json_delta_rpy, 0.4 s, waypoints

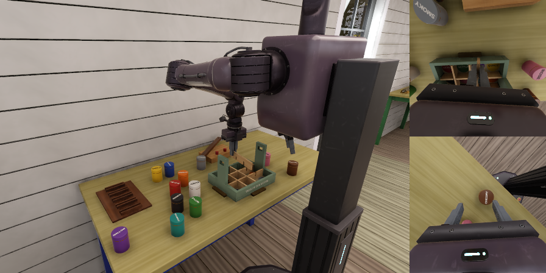R 213 -252 122, -22 -17 -96, -72 69 4, 68. L 367 -23 106, 0 0 -100, -13 -99 0, 5. Base. Camera -340 669 575, 75 -55 -37, -60 -80 0

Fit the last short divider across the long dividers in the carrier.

{"right": {"position": {"x": -24.3, "y": 6.6, "z": -16.6}, "rotation": {"roll": -3.0, "pitch": -0.1, "yaw": -14.6}}, "left": {"position": {"x": -34.1, "y": -29.0, "z": -24.2}, "rotation": {"roll": 0.0, "pitch": -0.1, "yaw": 7.3}, "grip": 0.00}, "base": {"forward": -0.1, "left": 0.0, "turn_left": 0.0}}
